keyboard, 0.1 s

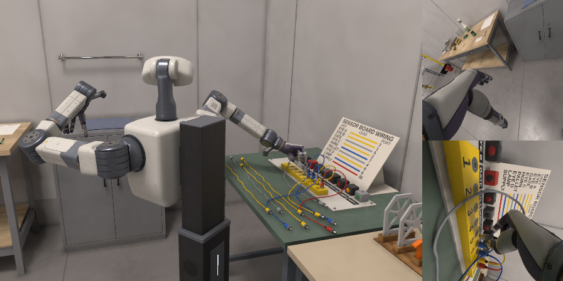R 458 633 1674, 45 58 -68, 84 -1 55, 3, tips 14 34 125, 16 59 126, 7 45 63, -10 43 56, -22 42 51. L -591 431 1555, 0 100 0, 80 0 -59, 96, tips 15 12 123, 21 -106 124, 4 -106 125, -13 -107 122, -28 -104 102. Base. Camera 710, 0 29 96, 100 0 0

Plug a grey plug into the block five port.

R> f1 i2 l1 x3
